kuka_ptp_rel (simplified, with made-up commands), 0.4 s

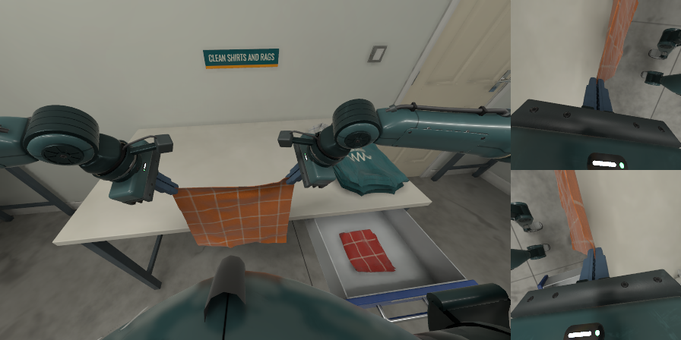R joints 98 57 -93 130 81 -69 -17, 409 -140 1059, 33 28 -90, 94 0 34, 2. L joints 116 59 -110 132 88 -62 -20, 400 156 1072, 32 -27 -91, -94 1 -34, 2. Torso joints 447. Base. Head -7 43. Camera 112 -10 1381, 73 -9 -68, -12 -99 0

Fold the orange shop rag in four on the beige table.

R: PTP_REL {A1 -2.67, A2 0.00, A3 -1.72, A4 0.15, A5 -3.97, A6 1.99, A7 0.75}
R: GRIP(0.0)
L: PTP_REL {A1 -1.41, A2 -0.10, A3 -3.48, A4 0.40, A5 -3.99, A6 3.42, A7 1.30}
L: GRIP(0.0)
